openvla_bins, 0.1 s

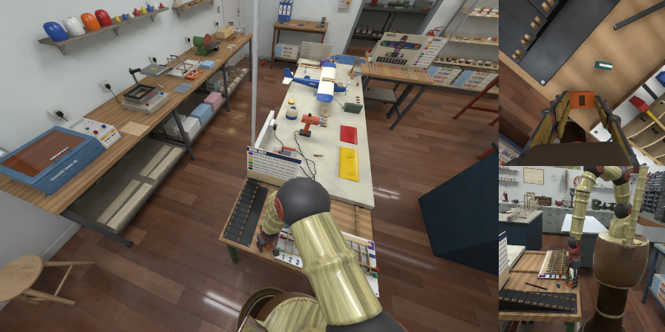R 87 437 949, 0 62 78, 90 -35 28, 51. Base. Camera 1040, 0 -62 -78

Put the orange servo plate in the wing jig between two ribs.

128 128 128 128 128 128 80 128 128 128
